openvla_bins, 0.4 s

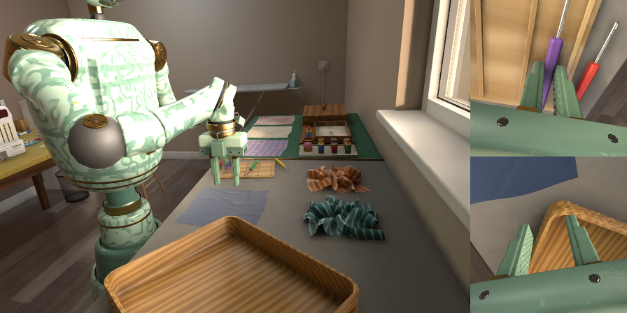R -22 60 766, 8 94 32, 96 2 -29, 39. L -28 27 1238, 7 94 33, -99 2 17, 12. Base. Camera 454, -8 -94 -33

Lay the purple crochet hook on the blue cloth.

128 128 128 128 128 128 90 126 109 105 130 128 127 23 128 128 128
